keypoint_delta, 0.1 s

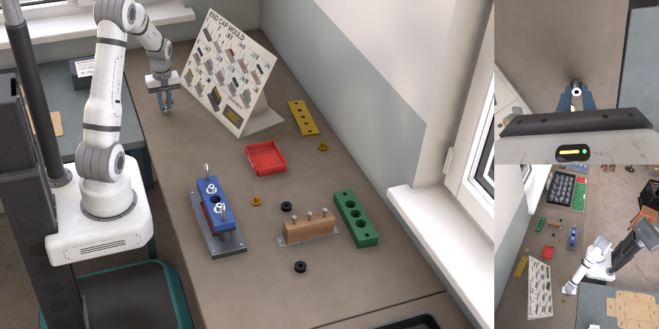R -292 1239 1779, 0 100 -1, -95 -1 -31, 18. Base. Camera 2015, 0 65 76, 100 0 0

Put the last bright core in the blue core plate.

R504478493483500496516500506 B500500500
